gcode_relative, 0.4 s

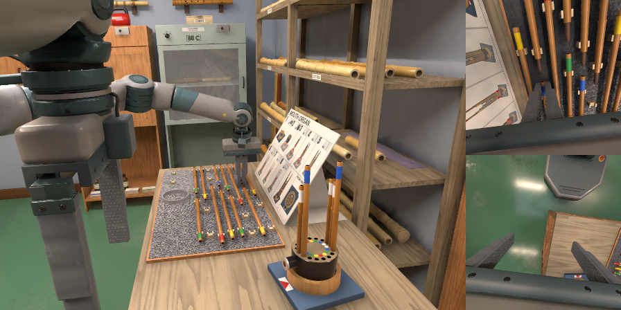R 469 -230 278, 0 0 -100, 0 100 0, 128. L 740 552 30, 0 17 -98, -100 0 0, 9. Base. Camera 567 -526 489, 13 94 -31, 99 -14 -3

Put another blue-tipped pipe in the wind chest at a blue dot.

T2 G91 G1 X2.9 Y-45.2 Z55.3 A-8.1 B0.3 C-0.5 S0.0
